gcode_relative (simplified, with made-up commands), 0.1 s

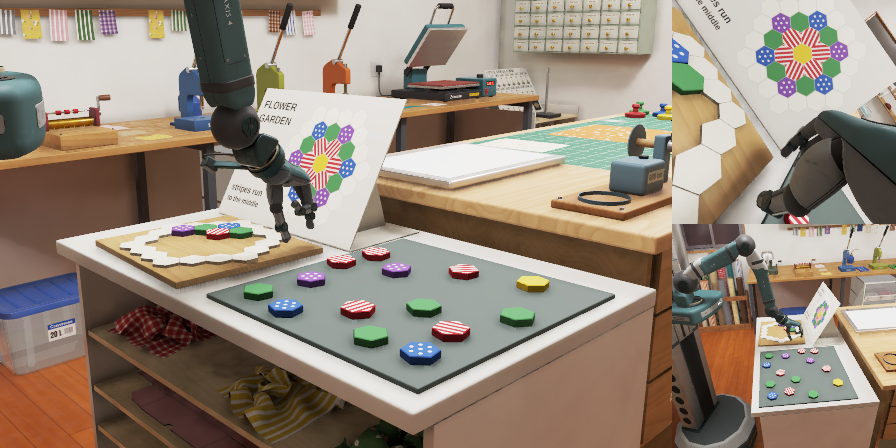R 551 232 61, 16 -5 -99, 84 53 11, 33, tips 15 13 124, 15 80 125, 6 43 74. Base. Camera 137 -961 399, 36 90 -25, 92 -38 -1

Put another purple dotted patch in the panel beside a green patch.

G91 G1 X14.4 Y-19.6 Z-0.1 A-0.8 B0.1 C-1.7 S32.8
